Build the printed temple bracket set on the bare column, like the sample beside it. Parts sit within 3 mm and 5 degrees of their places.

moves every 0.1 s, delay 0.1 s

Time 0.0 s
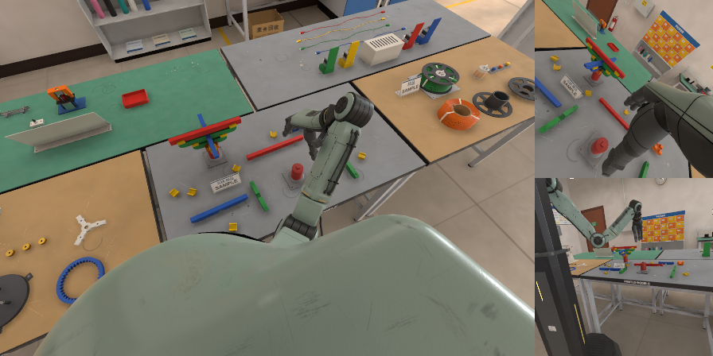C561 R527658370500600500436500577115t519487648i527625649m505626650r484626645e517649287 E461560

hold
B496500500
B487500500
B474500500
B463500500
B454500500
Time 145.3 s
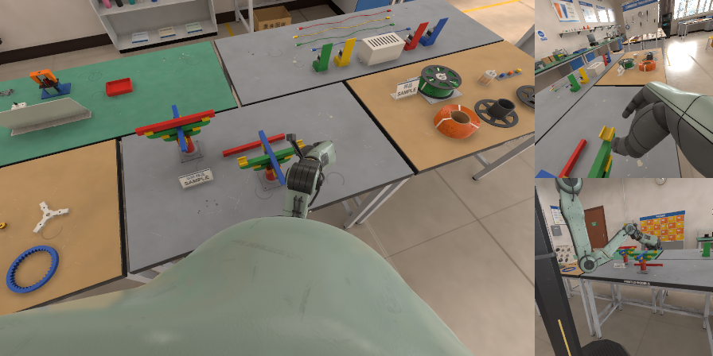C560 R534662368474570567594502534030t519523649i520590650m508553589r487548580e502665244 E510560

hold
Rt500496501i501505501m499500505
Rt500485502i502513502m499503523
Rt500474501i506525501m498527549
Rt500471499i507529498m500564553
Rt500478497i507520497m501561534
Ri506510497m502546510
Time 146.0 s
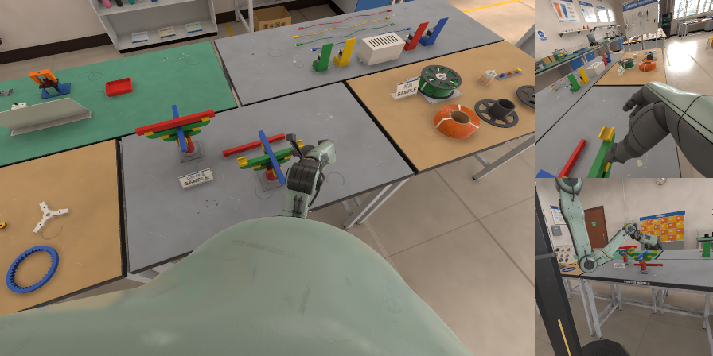C560 R534662369474570567594502534079t519498650i525615652m506578640r487548580e502665244 E510560

Rm501520500
hold
R499499501t500501501i501501500m501497500
R495498504499498497500t500505501i500498499m500491500
R490497507498494494500t500508501i500495499m500488500
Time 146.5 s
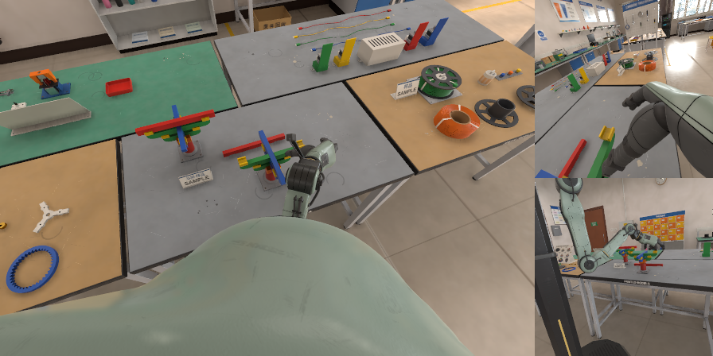C560 R534662369474570567594502534115t519487647i530620651m508624650r487548580e502665244 E510560

R484496510496490492500t500511501i500491499m500489500
R481494513495488490500t500510501i500491500m500489500
R480494514495488488500t500507499i500490500m500489500
R480494514495488488500t500505499i500490500m500489500
R479494513495487489500t500507499i500489500m500489500
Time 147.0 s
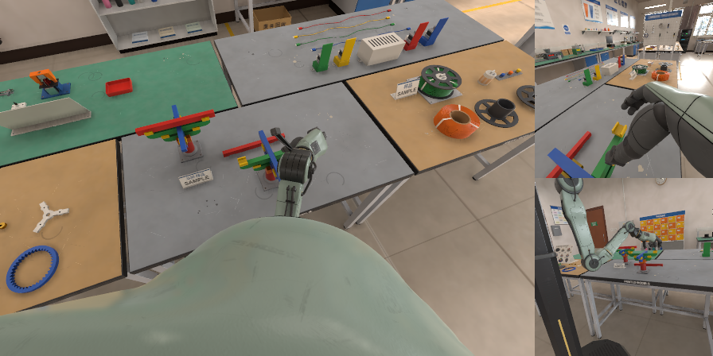C560 R526659374476579557586489551087t519501649i530608650m508606650r487548580e503665251 E510560

R479495514495487489500t500510500i500489500m500489500
R479496514495487489500t500511500i500489500m500489500
R479496514495487489500t500511500i500489500m500489500
R479497514495488489500t500511500i500489500m500495500
R479497513495488489500t500510500i500495500m500495500
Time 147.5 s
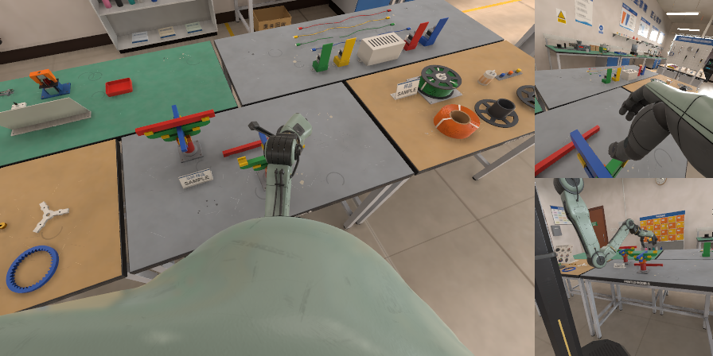C560 R514657381483589543566478571056t519514649i530591650m508588650r487548580e503663261 E510560

R479497513495487489500t500510500i500495500m500497500
R479498513495487489500t500500499i500498500m500498500
R479499514495488489500t500503499i500495499m500496499r500500498
R478500514495488490500t500501500i500499500m500499500r500500501
R478502513495487490500t500504500r500500501
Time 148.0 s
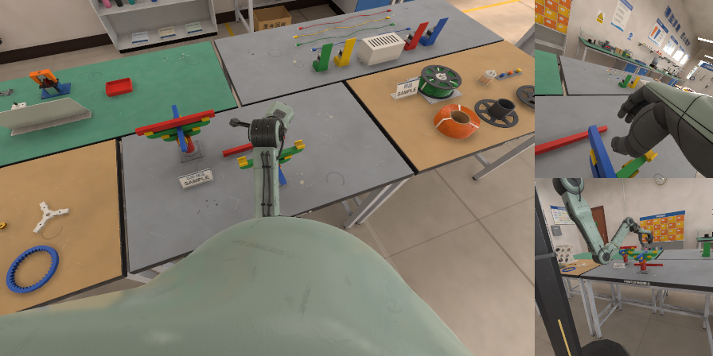C560 R503657388495595531542474587040t519524648i530583650m508583650r487549579e500660272 E510560

R478504513495487489500t500504500r500500501
R478507513496488489500t500502500i500499500m500499500
R479511513496488489500t500505499i500497499m500497499r500500497
R479516513495487489500t500501500i500501500m500501500r500500499
R478521513495487489500i500501500r500500501
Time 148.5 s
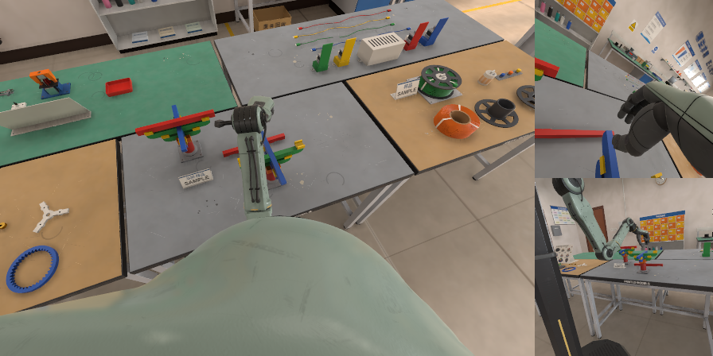C560 R491660395509597522514477596034t520529648i530581650m508581650r487549579e496657281 E510560

R479529512495488489500
R479535512496488490500r500500501
R479541512496488490500
R480545511496488490500
R481545511496489490500
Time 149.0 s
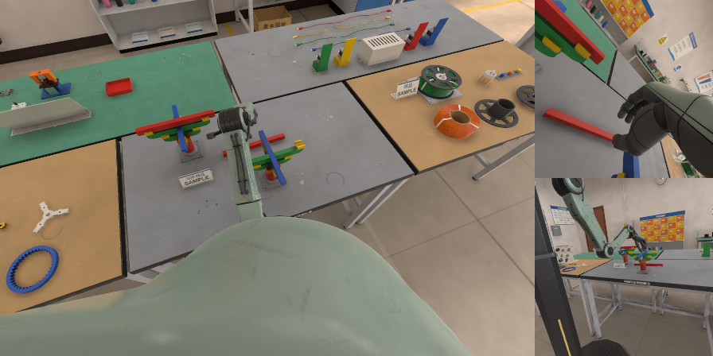C560 R480677402526595516487487598034t519529648i530582650m508583650r487548580e492655285 E510560

R481543511496489491500
R484537509497491492500
R487529507498493494500
R491520504499495496500
R495512503500496498500
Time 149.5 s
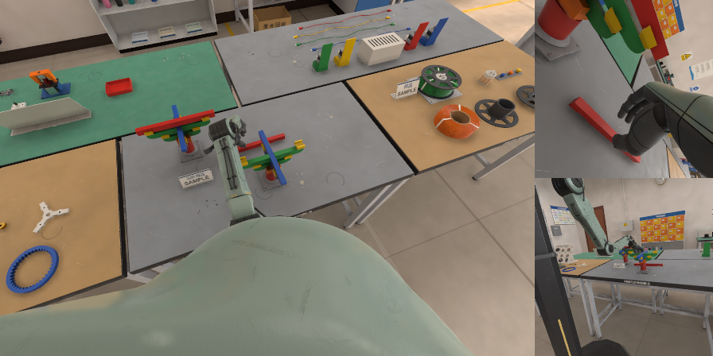C561 R471699408539591515467499595034t519529648i530582650m508583650r487548580e487652290 E510560

R497507501500498499500
hold
R500501500
hold
hold
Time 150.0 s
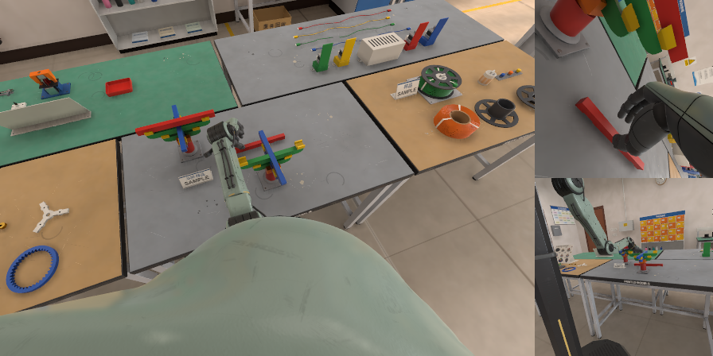C560 R469703409541590516464500593034t519529648i530582650m508583650r487548580e486651291 E510560

hold
hold
R501507501
R503514501
R505517502
R505517502i500499500m500499500
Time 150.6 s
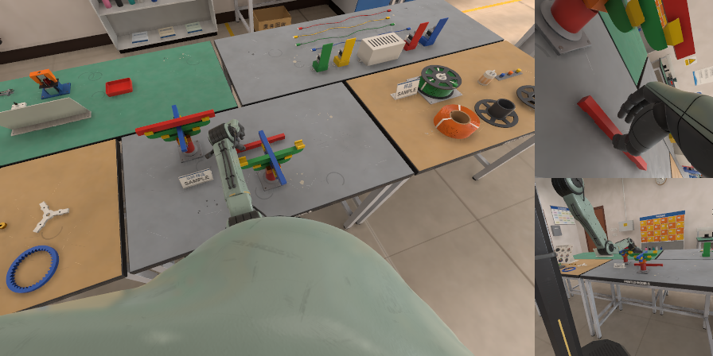C560 R470705409541590516464500593034t519529648i530582650m508583650r487548580e486651291 E510560

R503515501t500504500i500495500m500495500
R502511501500499501500
R502506500i500495500m500495500
R501502500500500500500t500503500i500496500m500495500
Rt500503500i500495500m500495500
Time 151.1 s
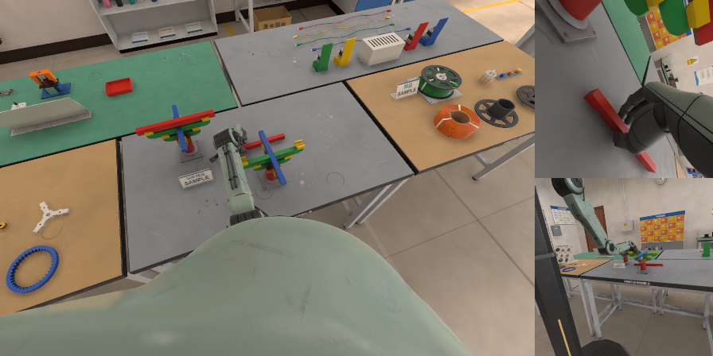C560 R472712410540590516464500593026t520533648i530577650m508578650r487548580e487651292 E510560

Ri500495500m500495500
Rt500503500i500495500m500495500
Rt500503500i500495500m500495500
Rt500504500i500495500m500495500
Rt500499501i500494500m500500499
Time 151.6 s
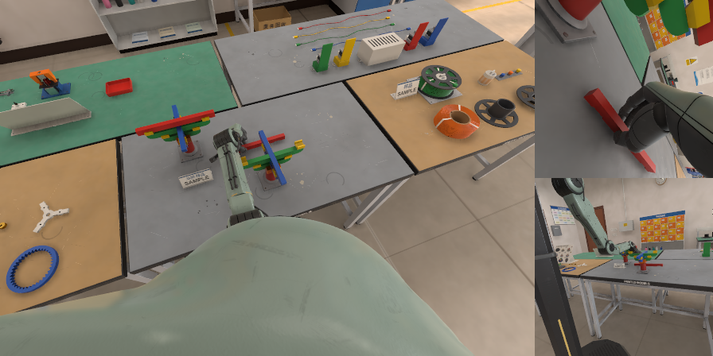C560 R472712410540590516464499593016t520536648i530571650m508571650r487548580e487650292 E510560

Rt501510497i500495498m500495497r500500498
Rt502522493i499491496m499491495r500500496
Rt503532488i498488494m499487494
Rt503529489i497487494m499487494r500500496
R500500498t503529489i497486494m499486494r500500497
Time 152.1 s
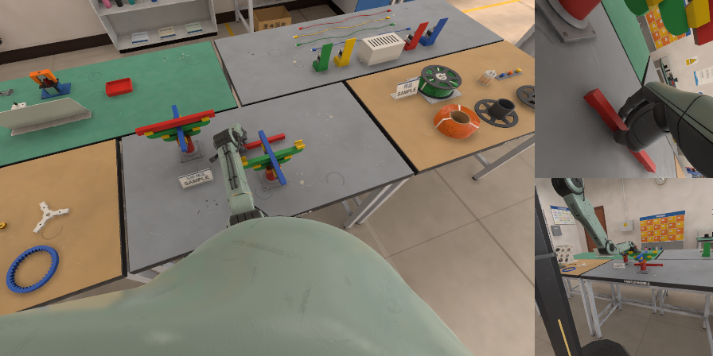C560 R472712410540590516464499593012t520538648i531569650m508569649r487549577e487650292 E510560

R499493498r500500497
R497483499t503525491i498487495m500487495r500500497
R496474498t502520494i499489497m500490496r500501497
R497467497t502521493i499489496m500489495r500501497
R499459495t502524491i498487495m499488494r500501497
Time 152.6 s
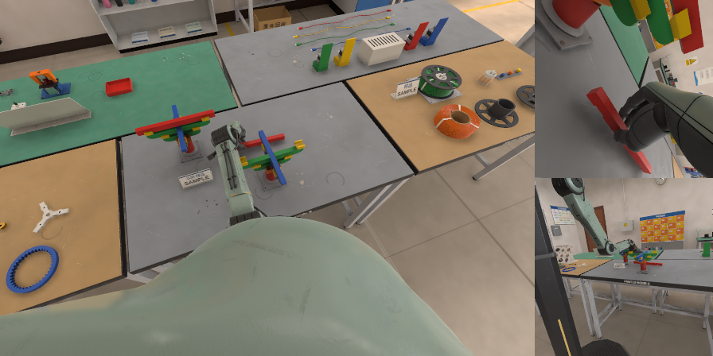C561 R471706409540590516464500593012t520538648i530570650m508569650r487549572e487651291 E510560

R502453494t502528490i497486494m499486493r500501497
R503449494t503529490
R504447494t503529489r500502499
R504447492
R506450489
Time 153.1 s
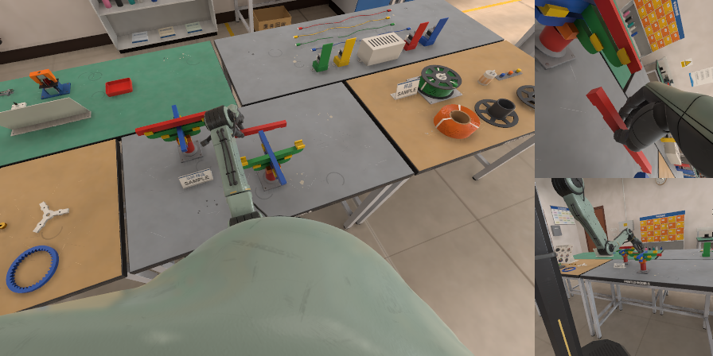C560 R471680406540590516463499593012t520538648i530569650m509569650r487551568e487651291 E510560

R510454481
R514461472
R519476463
R523491457499502499500
R523501455
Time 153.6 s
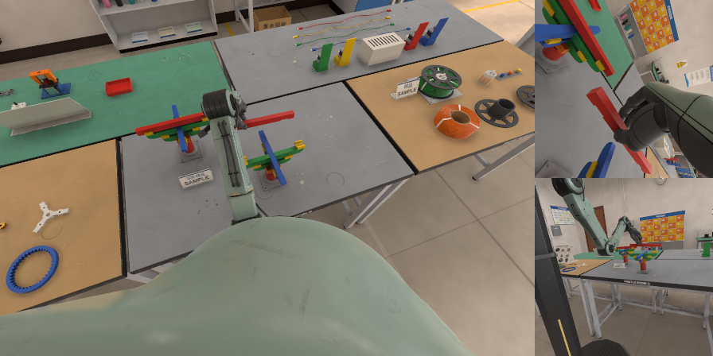C561 R478658393540590517463499593012t520538648i530570650m509569650r487552568e489653288 E510560

R522506457
R519509463
R515509471499501500500
R510507480
R507505488
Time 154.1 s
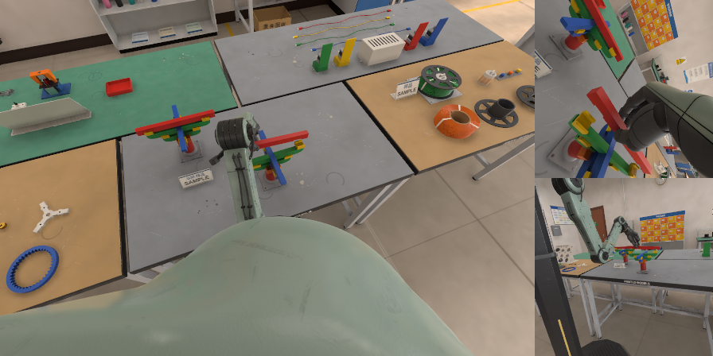C560 R488660373540590516465499594012t520538648i530570650m509569650r487552568e495661270 E510560

R504503494
R501501497
hold
hold
hold
